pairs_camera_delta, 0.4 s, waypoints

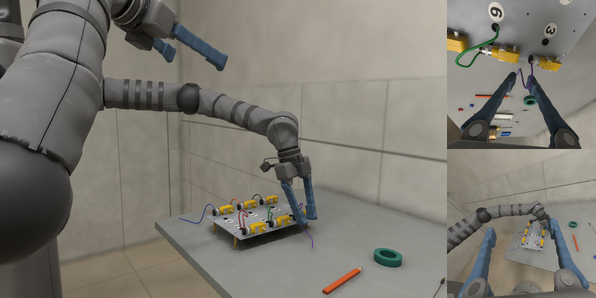R -60 -185 635, 51 22 83, 79 26 -55, 124. L 227 186 860, 26 97 1, 78 -22 58, 26. Camera 402, 0 -99 -17

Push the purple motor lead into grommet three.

R: position x=+0 y=+0 z=+0 | L: position x=-6 y=+28 z=+4 rotation rx=-3.0 ry=-1.2 rz=+5.5 grip=-4
